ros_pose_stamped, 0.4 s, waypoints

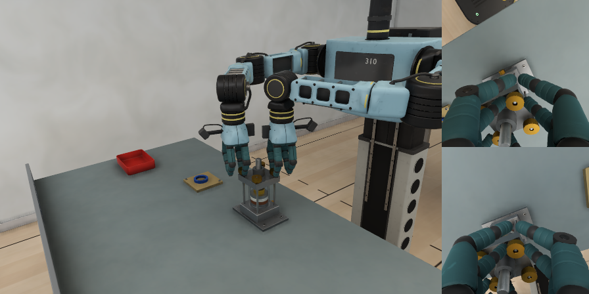R 570 -40 144, 0 0 -100, -38 -93 0, 3, tips 19 -11 128, 19 8 127, -19 18 131, -19 -18 131. L 477 36 144, 0 1 -100, 46 89 1, 1, tips 19 11 128, 19 -6 127, -19 -19 131, -19 18 131. Base. Camera 1025 622 530, -49 -79 -37, -83 55 -6
right_pose: {position: {x: 0.5696, y: -0.0402, z: 0.1436}, orientation: {x: 0.981, y: -0.192, z: -0.002, w: 0.001}}
right_gripper: {position: 0.0029}
right_thumb: {thumb_x: 0.0186, thumb_y: -0.0110, thumb_z: 0.1279}
right_index: {index_x: 0.0186, index_y: 0.0080, index_z: 0.1271}
right_middle: {middle_x: -0.0186, middle_y: 0.0183, middle_z: 0.1306}
right_ring: {ring_x: -0.0186, ring_y: -0.0175, ring_z: 0.1308}
left_pose: {position: {x: 0.4770, y: 0.0358, z: 0.1436}, orientation: {x: 0.239, y: 0.971, z: 0.003, w: 0.001}}
left_gripper: {position: 0.0010}
left_thumb: {thumb_x: 0.0186, thumb_y: 0.0108, thumb_z: 0.1283}
left_index: {index_x: 0.0186, index_y: -0.0064, index_z: 0.1266}
left_middle: {middle_x: -0.0186, middle_y: -0.0190, middle_z: 0.1306}
left_ring: {ring_x: -0.0186, ring_y: 0.0178, ring_z: 0.1310}
base: {forward: 0.0000, left: 0.0000, turn_left: 0.000}

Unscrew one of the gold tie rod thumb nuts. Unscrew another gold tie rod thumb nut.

right_pose: {position: {x: 0.5709, y: -0.0357, z: 0.1443}, orientation: {x: 0.998, y: -0.062, z: -0.001, w: -0.001}}
right_gripper: {position: 0.0136}
right_thumb: {thumb_x: 0.0186, thumb_y: -0.0179, thumb_z: 0.1304}
right_index: {index_x: 0.0186, index_y: 0.0164, index_z: 0.1297}
right_middle: {middle_x: -0.0186, middle_y: 0.0162, middle_z: 0.1295}
right_ring: {ring_x: -0.0186, ring_y: -0.0156, ring_z: 0.1298}
left_pose: {position: {x: 0.4750, y: 0.0318, z: 0.1437}, orientation: {x: 0.121, y: 0.993, z: 0.001, w: 0.000}}
left_gripper: {position: 0.0130}
left_thumb: {thumb_x: 0.0186, thumb_y: 0.0177, thumb_z: 0.1303}
left_index: {index_x: 0.0186, index_y: -0.0159, index_z: 0.1297}
left_middle: {middle_x: -0.0186, middle_y: -0.0156, middle_z: 0.1297}
left_ring: {ring_x: -0.0186, ring_y: 0.0157, ring_z: 0.1299}
base: {forward: -0.0001, left: -0.0002, turn_left: 0.000}
